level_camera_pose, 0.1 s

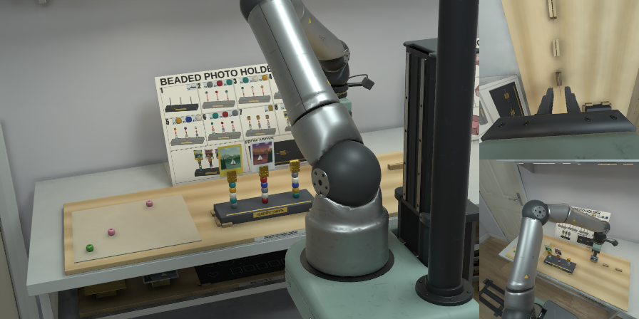R 201 572 1578, 0 100 0, 25 0 -97, 22. Base. Camera 682, -2 36 93, 100 6 0
R550643645500600500525500403022 B500500500

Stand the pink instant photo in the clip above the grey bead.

R550644645500600500525500403022
